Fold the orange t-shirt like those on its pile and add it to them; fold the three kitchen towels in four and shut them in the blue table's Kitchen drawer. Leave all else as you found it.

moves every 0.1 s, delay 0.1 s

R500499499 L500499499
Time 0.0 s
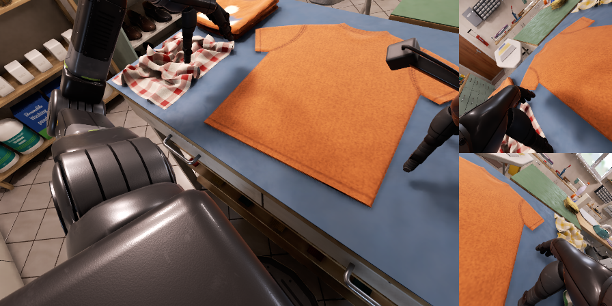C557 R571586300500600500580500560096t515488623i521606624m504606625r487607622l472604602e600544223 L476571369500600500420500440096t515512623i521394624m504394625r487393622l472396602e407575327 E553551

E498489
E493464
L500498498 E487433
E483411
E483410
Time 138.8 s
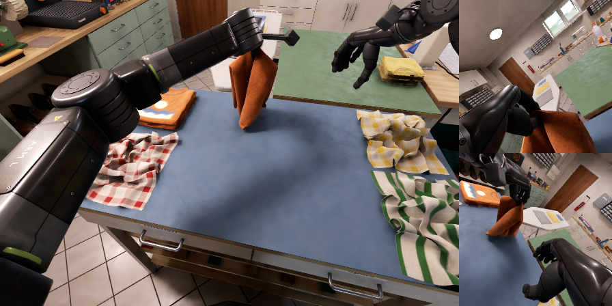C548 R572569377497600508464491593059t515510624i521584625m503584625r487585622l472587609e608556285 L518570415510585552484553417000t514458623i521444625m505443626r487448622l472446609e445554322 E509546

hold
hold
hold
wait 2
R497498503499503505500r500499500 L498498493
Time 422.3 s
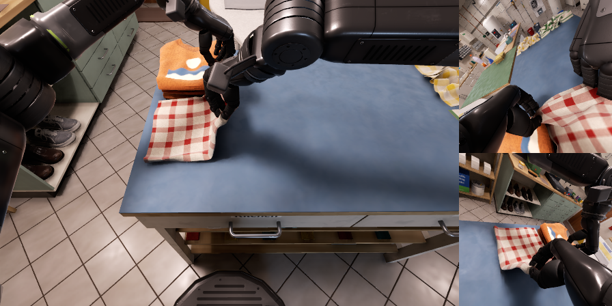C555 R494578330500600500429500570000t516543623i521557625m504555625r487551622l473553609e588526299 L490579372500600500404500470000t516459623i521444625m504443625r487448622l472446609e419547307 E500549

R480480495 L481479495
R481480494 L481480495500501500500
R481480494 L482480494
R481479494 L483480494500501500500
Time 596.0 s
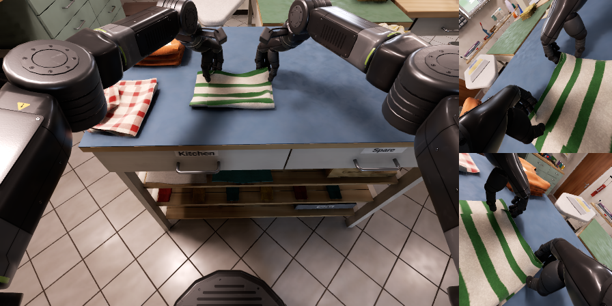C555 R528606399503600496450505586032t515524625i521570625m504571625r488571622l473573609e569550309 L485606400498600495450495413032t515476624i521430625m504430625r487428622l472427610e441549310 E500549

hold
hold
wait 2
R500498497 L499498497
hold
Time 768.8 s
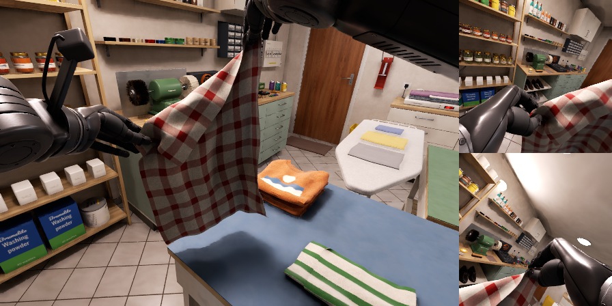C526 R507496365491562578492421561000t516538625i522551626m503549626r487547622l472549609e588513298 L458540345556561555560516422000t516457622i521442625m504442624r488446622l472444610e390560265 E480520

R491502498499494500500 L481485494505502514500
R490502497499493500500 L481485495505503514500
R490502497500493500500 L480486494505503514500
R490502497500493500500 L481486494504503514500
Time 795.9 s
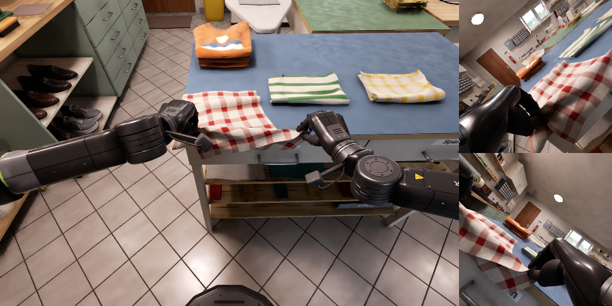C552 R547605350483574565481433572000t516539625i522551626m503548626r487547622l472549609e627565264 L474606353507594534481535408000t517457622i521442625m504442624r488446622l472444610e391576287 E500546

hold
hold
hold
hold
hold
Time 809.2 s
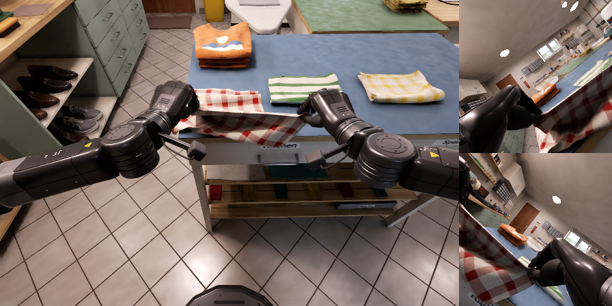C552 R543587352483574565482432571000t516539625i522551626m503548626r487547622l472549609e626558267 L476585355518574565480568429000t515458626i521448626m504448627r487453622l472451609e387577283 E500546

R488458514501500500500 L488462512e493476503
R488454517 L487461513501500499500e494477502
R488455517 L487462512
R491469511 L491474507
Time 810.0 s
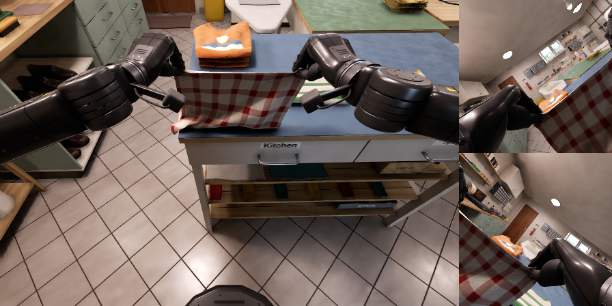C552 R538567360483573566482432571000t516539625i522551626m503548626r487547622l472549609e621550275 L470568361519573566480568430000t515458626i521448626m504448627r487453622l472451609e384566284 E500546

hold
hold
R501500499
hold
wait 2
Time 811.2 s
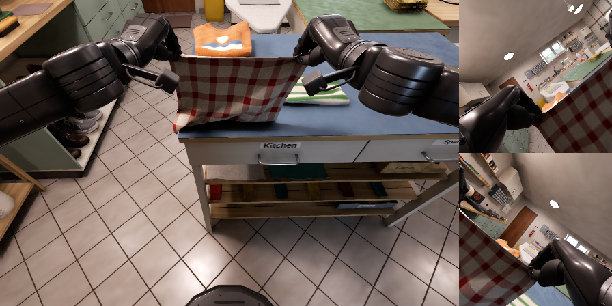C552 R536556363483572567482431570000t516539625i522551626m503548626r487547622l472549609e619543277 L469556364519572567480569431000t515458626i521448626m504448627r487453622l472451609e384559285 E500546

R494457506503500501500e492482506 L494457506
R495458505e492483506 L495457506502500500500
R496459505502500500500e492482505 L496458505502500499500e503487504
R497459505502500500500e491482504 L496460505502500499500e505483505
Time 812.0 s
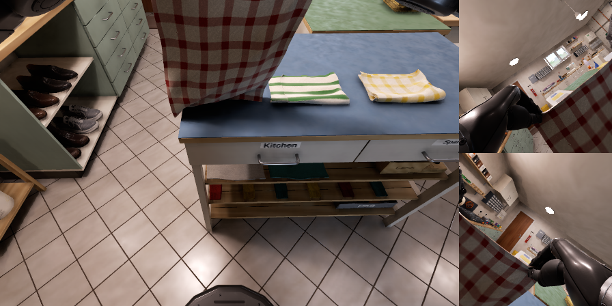C552 R533524368481568571483427566000t516539625i522551626m503548626r487547622l472549609e613529280 L466524369520568570481573434000t515458626i521448626m504449627r487453622l472451609e388544288 E500546

R498461503 L498461503502500499500
R498462503502500500500e490483502 L498461503
R499461503502500501500e490482501 L498461503502500499500
R499461502e490482500 L499462502
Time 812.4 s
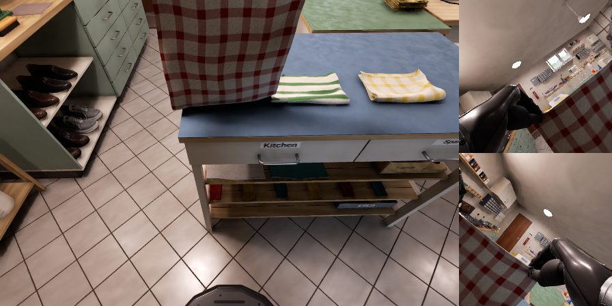C552 R532510369481567572483425564000t516539625i522551626m503548626r487547622l472549609e609522281 L465510370520567572482575436000t515458626i521448626m504449627r487453622l472451609e391537290 E500546

R499462501502500501500e489484501 L499462501502500500500
R499464501 L499463501502500500500
R500465501502500500500 L499465501
R500477500 L500477500502500499500
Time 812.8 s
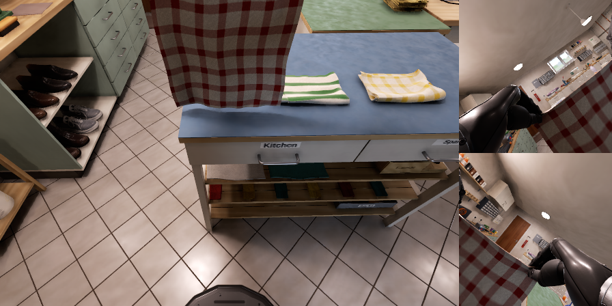C552 R531495371481565573484424563000t516539625i522551626m503548626r487547622l472549609e605516281 L465495371521565573482576437000t515458626i521448626m504449627r487453622l472451609e396530291 E500546

R500489499
L500498499
hold
hold
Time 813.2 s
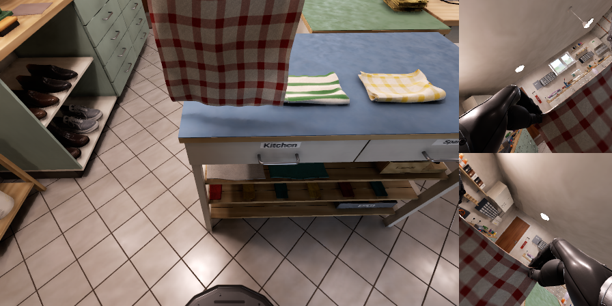C552 R532491371481565574484424562000t516539625i522551626m503548626r487547622l472549609e604515281 L465491372521564574483577438000t515458626i521448626m504449627r487453622l472451609e396529292 E500546

hold
hold
hold
hold
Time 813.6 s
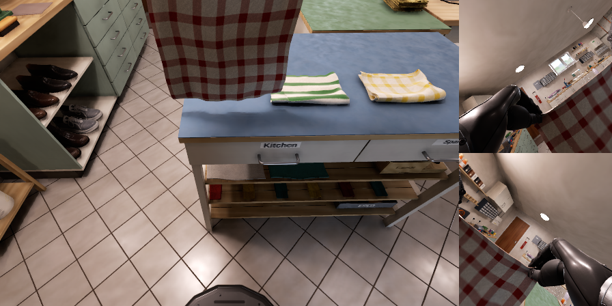C552 R532491371481564574484424562000t516539625i522551626m503548626r487547622l472549609e604515281 L465491372521564574483577439000t515458626i521448626m504449627r487453622l472451609e396530292 E500546

hold
hold
hold
hold
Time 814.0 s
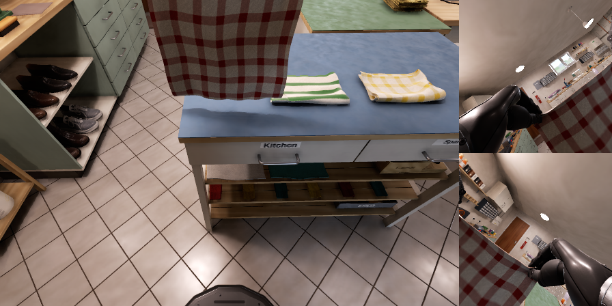C552 R532491371481564574484424562000t516539625i522551626m503548626r487547622l472549609e604515281 L465491372521564574483577438000t515458626i521448626m504449627r487453622l472451609e396530292 E500546

hold
hold
hold
hold
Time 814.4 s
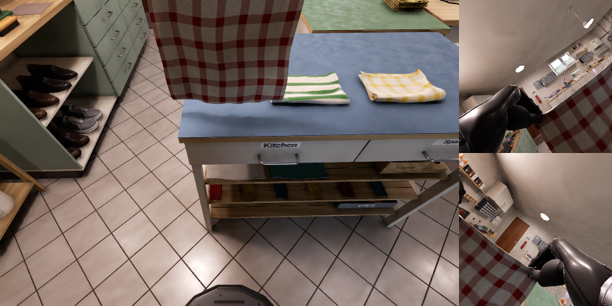C552 R532491371481564574484424562000t516539625i522551626m503548626r487547622l472549609e604515281 L465491372521564574483577438000t515458626i521448626m504449627r487453622l472451609e396530292 E500546

hold
hold
hold
hold
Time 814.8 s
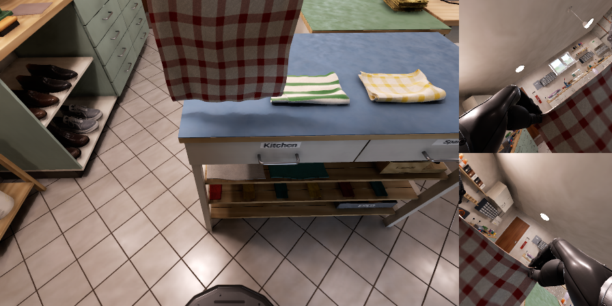C552 R532491371481564574484424562000t516539625i522551626m503548626r487547622l472549609e604515281 L465491372521564574483577438000t515458626i521448626m504449627r487453622l472451609e396530292 E500546

hold
B500499502
B500494508
B500487518
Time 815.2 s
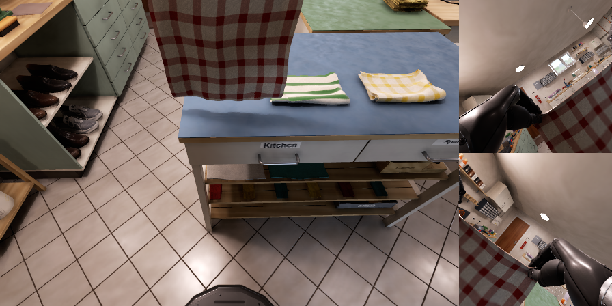C552 R532491371481564574484424562000t516539625i522551626m503548626r487547622l472549609e605515282 L465491372521564574483577438000t515458626i521448626m504449627r487453622l472451609e397530291 E500546

B501479528
B502473538
B503466547
B503460555
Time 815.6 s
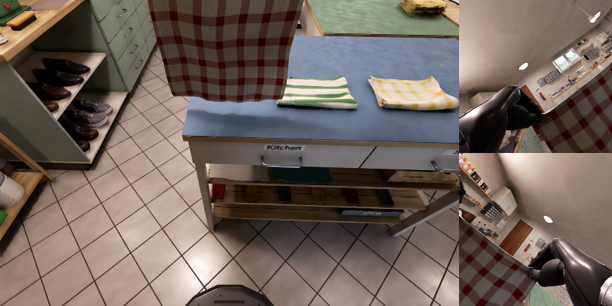C552 R532491371481564574484424562000t516539625i522551626m503548626r487547622l472549609e606515284 L465491372521564574483577439000t515458626i521448626m504449627r487453622l472451609e398529290 E500546

B504455562
B505451569
B506447575
B506443579
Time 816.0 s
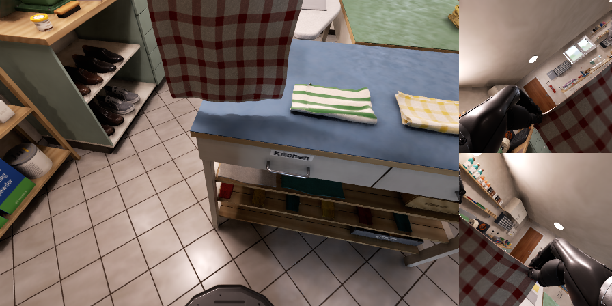C552 R532491371481564574484424562000t516539625i522551626m503548626r487547622l472549609e605515285 L465491372521564574483577439000t515458626i521448626m504449627r487453622l472451609e397530289 E500546

B506440583
B506439586
B507438587
B507438586
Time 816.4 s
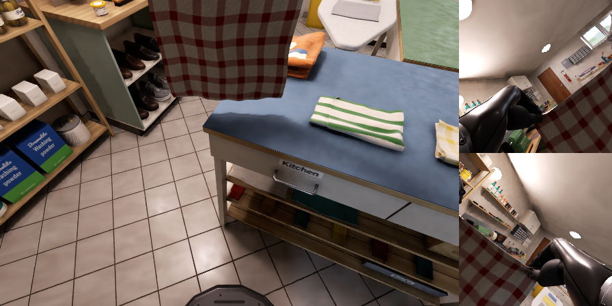C552 R532491371481564574484424562000t516539625i522551626m503548626r487547622l472549609e605515285 L465491372521564574483577439000t515458626i521448626m504449627r487453622l472451609e397530289 E500546

B507438586
B507441583
B507443580
B506447574
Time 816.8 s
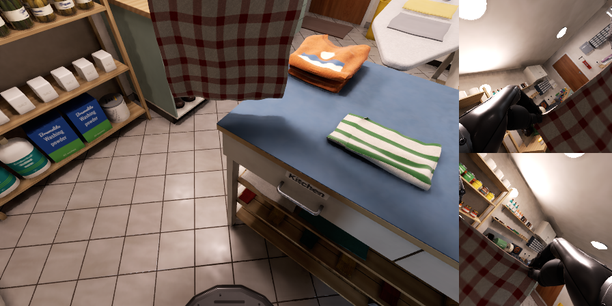C552 R532491371481564574484424562000t516539625i522551626m503548626r487547622l472549609e605515285 L465491372521564574483577439000t515458626i521448626m504449627r487453622l472451609e397530289 E500546

B505451569
B504455564
B503460556
B502466547
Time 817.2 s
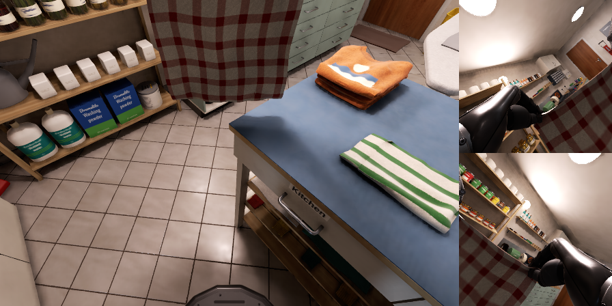C552 R532491371481565574484424562000t516539625i522551626m503548626r487547622l472549609e604515284 L465491372521564574483577439000t515458626i521448626m504449626r487453622l472451609e397530290 E500546

B502473538
B501480529
B501486520
hold
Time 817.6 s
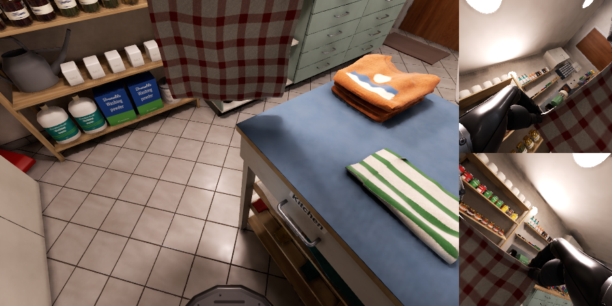C552 R531491371481564574484424562000t516539625i522551626m503548626r487547622l472549609e603515282 L464491372521564574483577439000t515458626i521448626m504449626r487453622l472451609e396530291 E500546

R499498498
hold
hold
hold
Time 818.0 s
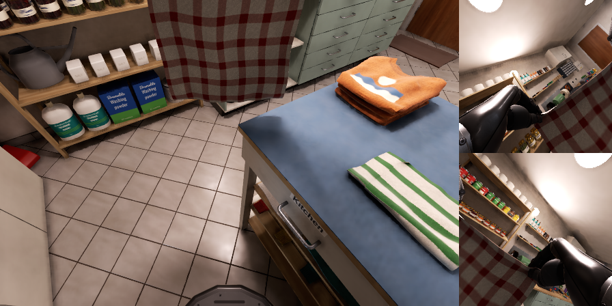C552 R532491371481564574484424562000t516539625i522551626m503548626r487547622l472549609e604515281 L465491372521564574483577439000t515458626i521448626m504449626r487453622l472451609e396530292 E500546

hold
hold
hold
hold
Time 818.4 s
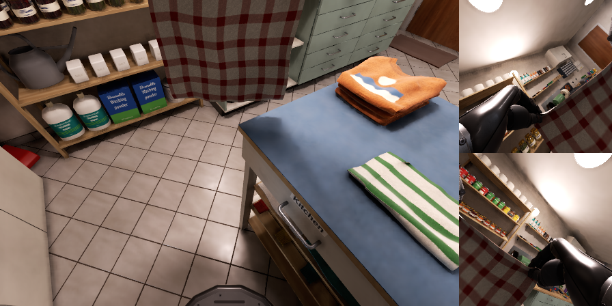C552 R532491371481564574484424562000t516539625i522551626m503548626r487547622l472549609e604515281 L465491372521564574483577439000t515458626i521448626m504449626r487453622l472451609e396529292 E500546

hold
hold
hold
hold
hold
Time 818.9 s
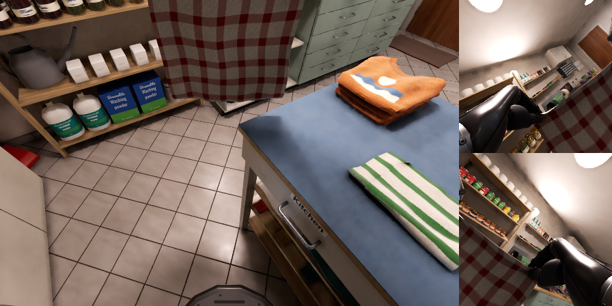C552 R532491371481564574484424562000t516539625i522551626m503548626r487547622l472549609e604515281 L465491372521564574483577439000t515458626i521448626m504449626r487453622l472451609e396530292 E500546

hold
R507499503500497500500 L509499495500498500500
R515499507500495500500 L519499491500496500500
R522500510500494500500 L526499489500494500500
R522500510500493500500 L527499489500494500500
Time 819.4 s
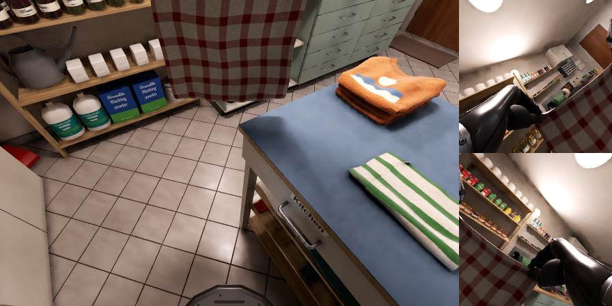C552 R535491373478565573481424562000t516539625i522551626m503548626r487547622l472549609e607517281 L469491370519564575485577438000t515458626i521448626m504449626r487453622l472451609e400528293 E500546

R520499510500493500500 L525499490500494500500
R518499510501493501500 L525499489500494500500
R518499510501493501500 L524500489500494500500
R519500510500493500500 L524500489500494500500
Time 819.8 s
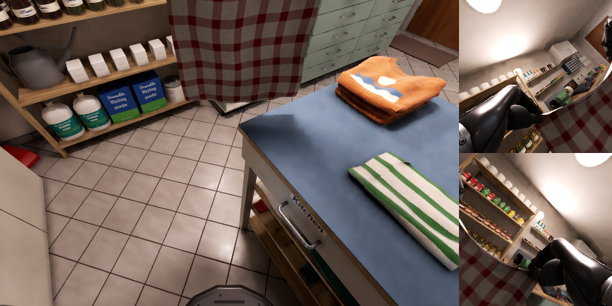C552 R542492377471564571476423559000t516539625i522551626m503548626r487547622l472549609e609521280 L479492366513564576490577437000t515458626i521448626m504449626r487453622l472451609e408524296 E500546

R519500510500493500500 L524499489500494501500e521487504
R519499509500494500500e501506503 L524499490500494501500e522486503
R519500510500494500500e500507503 L524499490500494500500
R518498509501493500500 L524500489500495500500
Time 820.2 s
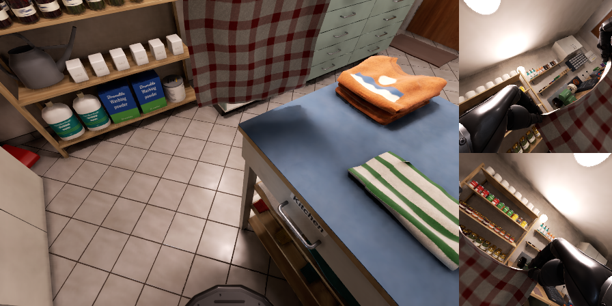C552 R550492381465565568470424557000t516539625i522551626m503548626r487547622l472549609e609524281 L488492363506564577495577436000t515458626i521448626m504449626r487453622l472451609e416519298 E500546

R518500510501493500500 L524500489500495500500
R517500510500493500500 L523500490500494500500
R517500510500493500500 L523500490500494500500
R517499510500493500500 L523500489500494500500
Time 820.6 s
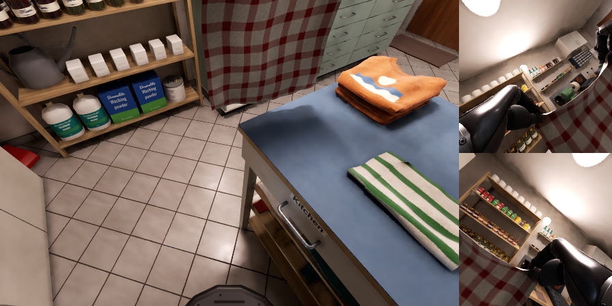C552 R557492386458564564465423554000t516539625i522551626m503548626r487547622l472549609e607527285 L497492359500564577500577436000t515457626i521448626m504449626r487453622l472451609e427515299 E500546

R518499510500494499500 L523499489500494500500
R516499509500494499500 L522499490500494500500
R510499506 L514499493e518493498
Le507495498
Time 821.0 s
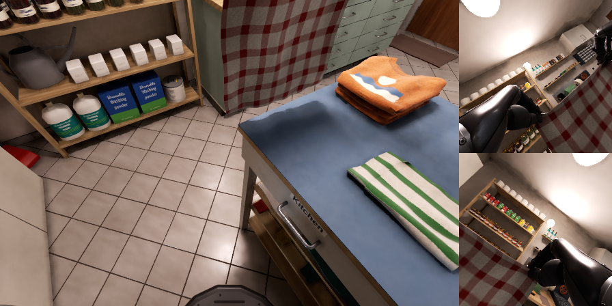C552 R564492390453564560460424551000t515539625i522551626m503548626r487547622l472549609e602527289 L506493356494564576504577436000t515457626i521448626m504449626r487453622l472451609e437512299 E500546

hold
hold
hold
hold
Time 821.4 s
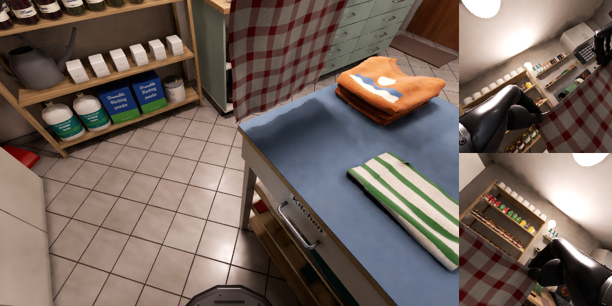C552 R564493390453564560460424551000t515539625i522551626m503548626r487547622l472549609e602527290 L507493356494564576505577436000t515457626i521448626m504449626r487453622l472451609e437511299 E500546

hold
hold
hold
hold
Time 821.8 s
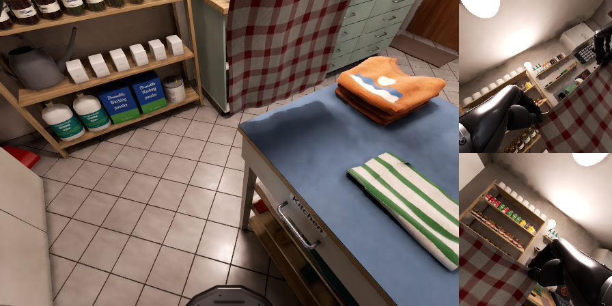C552 R564493390453564560460424551000t515539625i522551626m503548626r487547622l472549609e602527290 L507493356494564576504577436000t515457626i521448626m504449626r487453622l472451609e437511299 E500546

hold
hold
hold
hold
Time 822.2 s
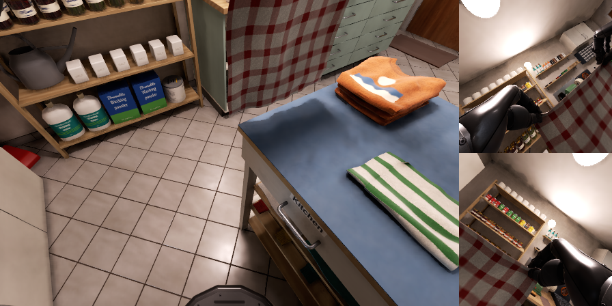C552 R564493390453564560460424551000t515539625i522551626m503548626r487547622l472549609e602527290 L507493356494564576504577436000t515457626i521448626m504449626r487453622l472451609e437511299 E500546

R499499498
hold
hold
hold
